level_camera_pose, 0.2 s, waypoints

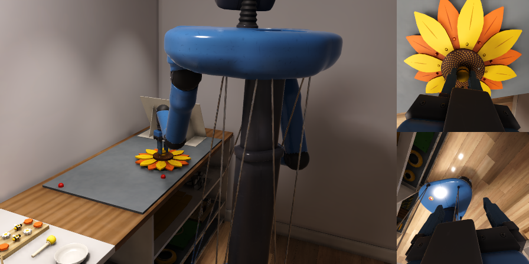R 294 759 1586, 0 100 0, 92 0 40, 94. L -168 704 1750, 0 100 0, 74 0 68, 30. Base. Camera 1527, 1 32 95, 100 -4 0
R573690646500600500592500540094 L458676687500600500574500568030 B500500500

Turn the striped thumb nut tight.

L458676687500600500597500526020
